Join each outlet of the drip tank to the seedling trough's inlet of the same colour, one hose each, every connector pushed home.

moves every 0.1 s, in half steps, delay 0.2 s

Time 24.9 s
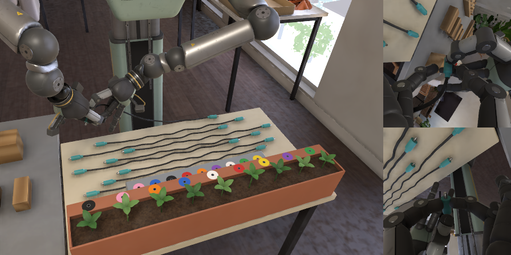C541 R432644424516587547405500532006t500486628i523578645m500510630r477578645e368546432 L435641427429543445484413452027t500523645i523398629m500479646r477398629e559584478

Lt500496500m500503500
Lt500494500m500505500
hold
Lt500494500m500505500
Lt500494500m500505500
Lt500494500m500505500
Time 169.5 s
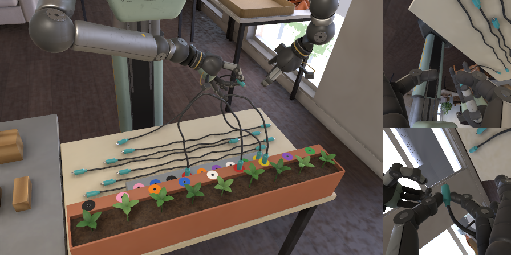C541 R546631470589545504456584531007t500486644i523578645m500511646r477578645e421576424 L572629472456587523454500411024t500522629i523398630m500480631r477400631e600539525

R462474444531536513500 L518486496500456500500e514512543
R461472442533538516500 L510486491500452500500e516518550
R462472444533538516500 L506486489500450500500e514522550
R460472444533538516500 L505488491500450500500
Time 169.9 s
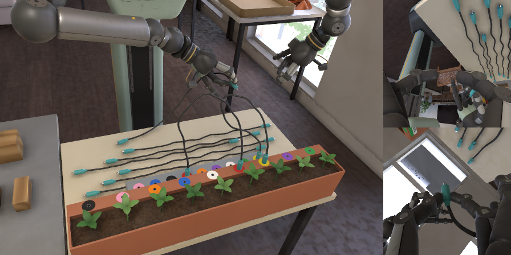C541 R538626458584554493460569560007t500486644i523578645m500511646r477578645e414569422 L580626472451587510480500402024t500522629i523398630m500480631r477400631e602538534

R457474442531536515500 L505486491500450500500
R449478440531536515500e475456498 L503486491501450498500
R437482438529534514500e462460499 L503486491501450498500e505524551
R425488437528532512500e446470504 L504486489498450499500
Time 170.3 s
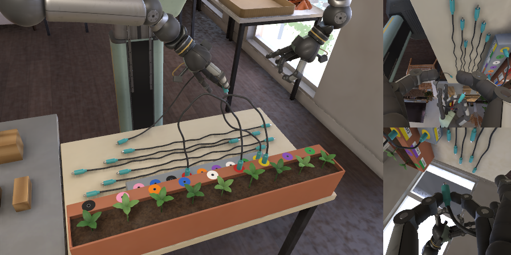C541 R529620445574566486473548584007t500486644i523578645m500511646r477578645e410560422 L582623469451587492518501402024t500522629i523398630m500480631r477400631e605543546

R416494437528530512500e433480508 L505488491500448500500
R413490433526530511500e435480511 L504484489498448499500
R413494435525528513500e440484513 L503488491498450499500
R413492433525530513500e444486514 L503488491500450500500
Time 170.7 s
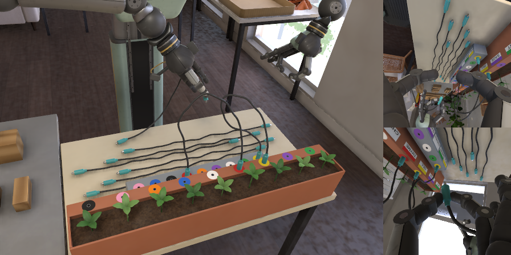C541 R513618431563576484491527596007t500486644i523578645m500511646r477578645e398553422 L583620466458587474554501416024t500522629i523398630m500480631r477400631e605548558

R417492435523528512500e452486515 L504486489500450500500
R420494432524528511500e459488515 L503488491500452500500
R433496432522524510500 L501488492500458500500
R460496422516518508500 L501490492500468500500
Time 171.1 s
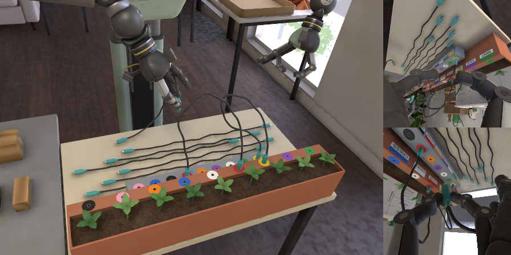C541 R494617416553584487511509599007t500486644i523578645m500511646r477578645e384549426 L585618463471587460581501442024t500522629i523398630m500480631r477400631e605552566

R489498416509512505500 L501494496500480500500
R516502406505506504500 L500498500500490500500
R531504405
R539502401 L499498502
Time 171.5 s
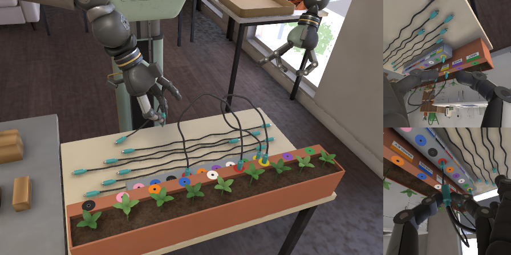C541 R488617398547588490523499597007t500486644i523578645m500511646r477578645e382548426 L586617461480587455592501460024t500522629i523398630m500480631r477400631e604553568

R540502406e579494486
R547506427e584494489
R557510452
R572520489
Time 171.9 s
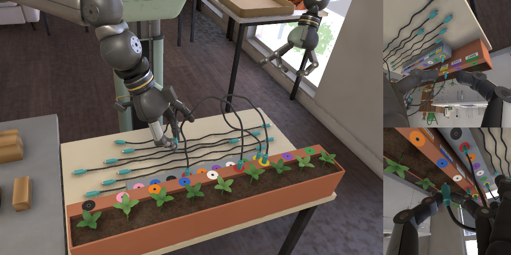C541 R497618377546588491523498597007t500486644i523578645m500511646r477578645e398548423 L586617461480587455592501461024t500522629i523398630m500480631r477400631e604553568

R583528518
R579536534
R566542536
R541550529
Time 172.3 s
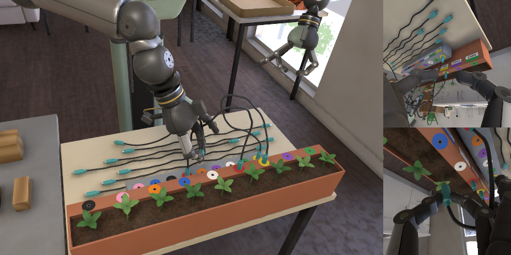C541 R516624377546588490523499597007t500486644i523578645m500511646r477578645e419551422 L586617462480587455592501461024t500522629i523398630m500480631r477400631e604553568

R517554523
R501544515
R495530509
R494514504
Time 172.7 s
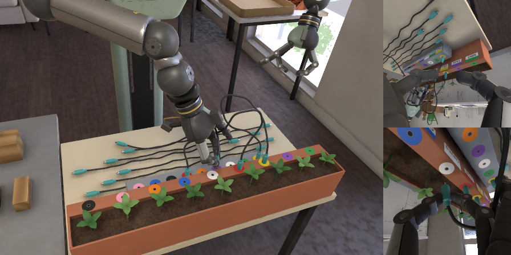C541 R522635382546588490523499597007t500486644i523578645m500511646r477578645e423557423 L586617461480587455592501461024t500522629i523398630m500480631r477400631e604553568

hold
hold
hold
R497500501501500498500
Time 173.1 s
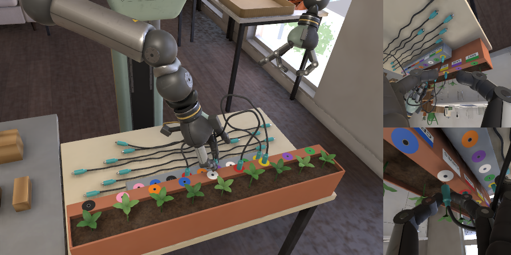C541 R521637382546588490523499597007t500486644i523578645m500511646r477578645e423558423 L586617462480587455592501461024t500522629i523398630m500480631r477400631e604553568

R496504501504500495500
R494508500508500490500
R494508500510500491500
R494508500507500492500
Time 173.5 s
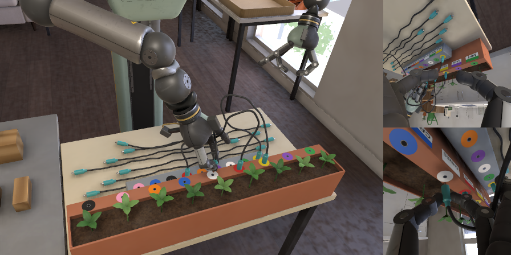C541 R521638382548587492523497597007t500486644i523578645m500511646r477578645e422559422 L586617462480587455592501461024t500522629i523398630m500480631r477400631e604553568

R496508501505500493500
R495510502
R497508501501500498500
R499506502
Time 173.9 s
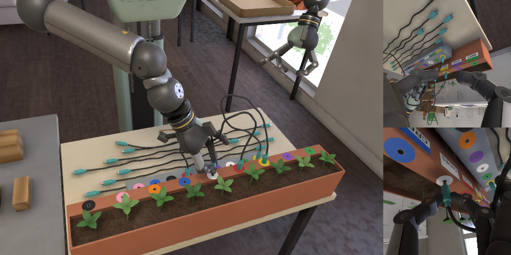C541 R521641382553585496523490597007t500486644i523578645m500511646r477578645e419563422 L586617461480587455592501461024t500522629i523398630m500480631r477400631e604553568

R497506501
R497508501
R497510503
hold
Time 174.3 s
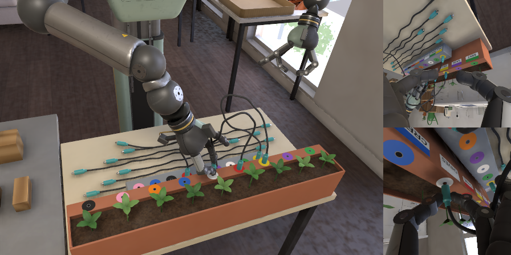C541 R521642382553584496523490597007t500486644i523578645m500511646r477578645e419564422 L586617462480587455592501461024t500522629i523398630m500480631r477400631e604553568

hold
hold
R497510501
R497516501
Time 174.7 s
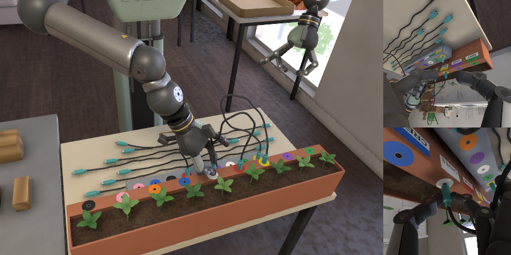C541 R521642382554584496523490597006t500486644i523578645m500511646r477578645e419564422 L586617462480587455592501461024t500522629i523398630m500480631r477400631e604553568

R497518501
R495520502
R495520502
R495522502
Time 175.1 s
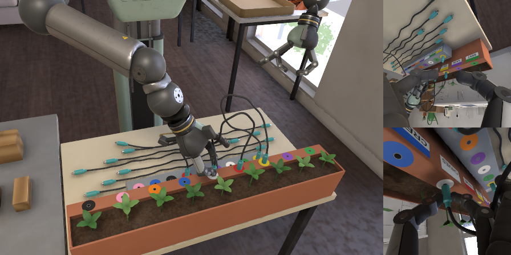C541 R521642381554584496523490597006t500487644i523578645m500511646r477578645e420564422 L586617462480587455592501461024t500522629i523398630m500480631r477400631e604553568

R497518501
R495520502
hold
hold
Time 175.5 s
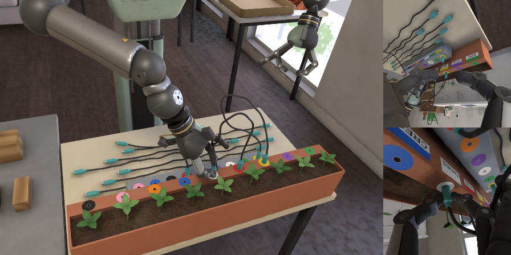C541 R521644381554584496523490597006t500487643i523578645m500511646r477578645e420565422 L586617462480587455592501461024t500522629i523398630m500480631r477400631e604553568

R497508501m500458470
R496512501t500519490i500506497m500467480r500506497
R497508503t500504498i500514492m500489494r500514492
R495502502t500493502i500523485m500505500r500519489
R496500501t500492502i500520486m500508500r500515490
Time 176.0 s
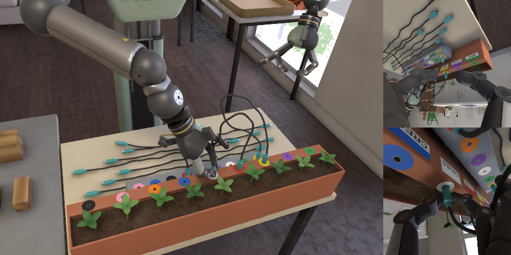C541 R521644381554584496523490597007t500487643i523579645m500511646r477579644e420565422 L586617462480587455592501461024t500522629i523398630m500480631r477400631e604553568

R495496502t500492502i500515488m500509501r500511492
R495490502t500495501i500510491r500508494
R490484503t500498500i500507493m500502500
R484476503i500501499m500499500
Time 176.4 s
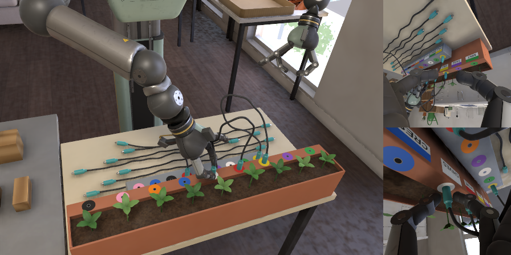C541 R521644381553585496523490597019t500481645i523601630m500518646r477597634e420565422 L586617461480587455592501461024t500522629i523398630m500480631r477400631e604553568

R478468503t500501500i500497503
R471458505i500496504
R465446504
R458436504
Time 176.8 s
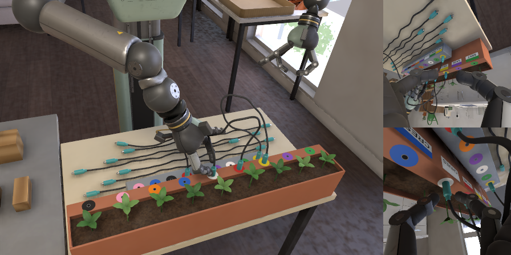C541 R517638382553585496523490597022t500479645i523605627m500519647r477603629e414561422 L586617461480587455592501461024t500522629i523398630m500480631r477400631e604553568

R456432506i500499501
R455432507
R459440507
R469454504
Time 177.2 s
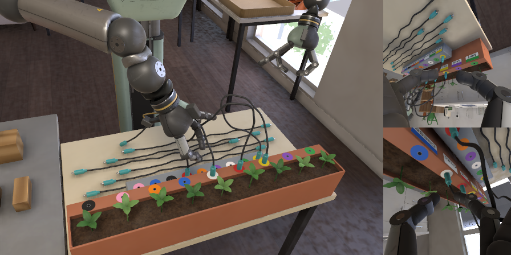C541 R510626382553584496523490597021t500480645i523603629m500518647r477603629e406556422 L586617461480587455592501461024t500522629i523398630m500480631r477400631e604553568

R480470502
hold
R495496502
R497498503i500501499
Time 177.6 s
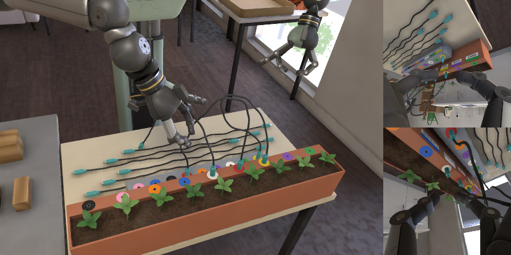C541 R503616383553584496523490597021t500480645i523602630m500519647r477603629e400552422 L586617461480587455592501461024t500522629i523398630m500480631r477400631e604553568

hold
hold
hold
R496504501i500501499
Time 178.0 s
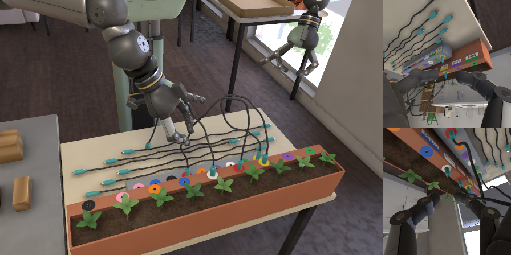C541 R503616383553585496523490597021t500480645i523602630m500519647r477603629e400551422 L586617461480587455592501461024t500522629i523398630m500480631r477400631e604553568

R491512501
R485522501
R480530502e493512502
R478536503e487512502
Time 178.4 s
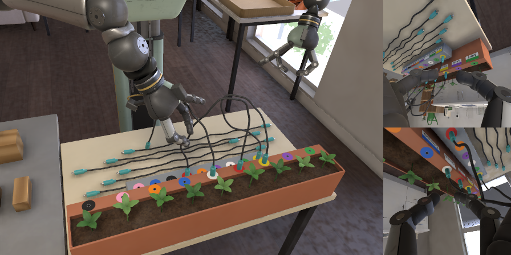C541 R503617383553585496523490597021t500480645i523602629m500519647r477603629e399552422 L586617462480587455592501461024t500522629i523398630m500480631r477400631e604553568

R476538502
R474536501
R471528498
R465518496
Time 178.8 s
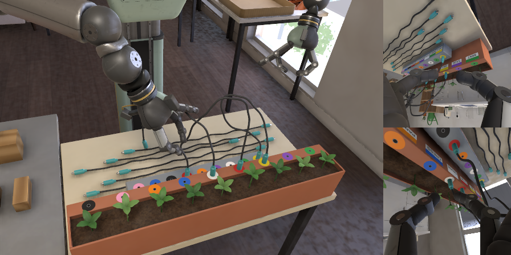C541 R499625383553585496523490597021t500480645i523603629m500519647r477603629e396555423 L586617462480587455592501461024t500522629i523398630m500480631r477400631e604553568

R460512494
R457504491
R455502490
R455500490
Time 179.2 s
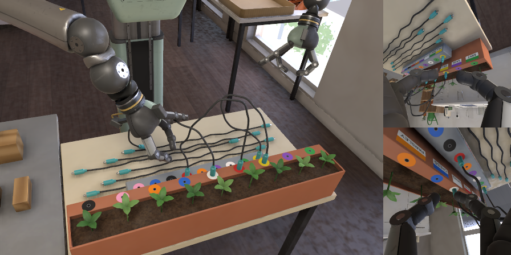C541 R492630382553585496523490597021t500480645i523603629m500519647r477603629e390558424 L586617461480587455592501461024t500522629i523398630m500480631r477400631e604553568

R455502490
R457500491
R460500492
R470500496
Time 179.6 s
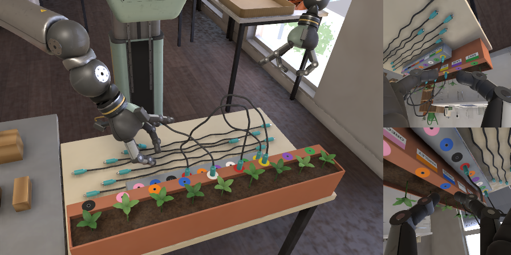C541 R482631379553584496523490597021t500480645i523603629m500519647r477603629e382558426 L586617461480587455592501461024t500522629i523398630m500480631r477400631e604553568

R478500496
hold
hold
hold
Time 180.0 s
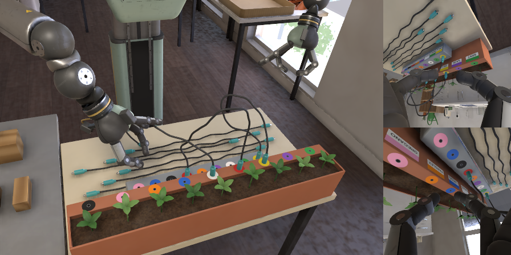C541 R476631377553584496523490597021t500480645i523603629m500519647r477603629e380558427 L586617461480587455592501461024t500522629i523398630m500480631r477400631e604553568

Ri500500501
hold
R497498503
hold
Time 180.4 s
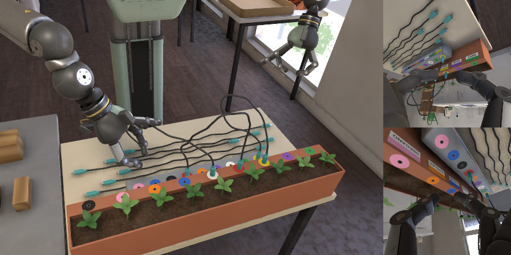C541 R476631377553585496523490597021t500480645i523603629m500519647r477603629e380558427 L586617461480587455592501461024t500522629i523398630m500480631r477400631e604553568

hold
Ri500502498
hold
Ri500503497
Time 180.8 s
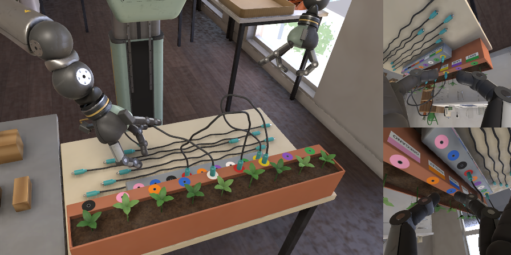C541 R476631377553585496523490597021t500480645i523601631m500519647r477603629e379558427 L586617461480587455592501461024t500522629i523398630m500480631r477400631e604553568

Ri500503496 Lt500506507m500494506
Ri500504496 Lt500520515m500477515
Ri500505495 Lt500541518m500458517
Ri500504495 Lt500543512m500454510
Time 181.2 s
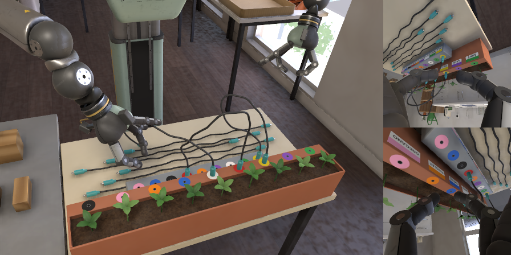C541 R476631377553585496523490597021t500480645i523601631m500519647r477603629e379558427 L586617461480587455592501461026t500523630i523398630m500479632r477400631e604553568

Ri500504495 Lt500536503
Ri500504495 Lt500522498m500483498
Ri500504494 Lt500511497
Ri500504494
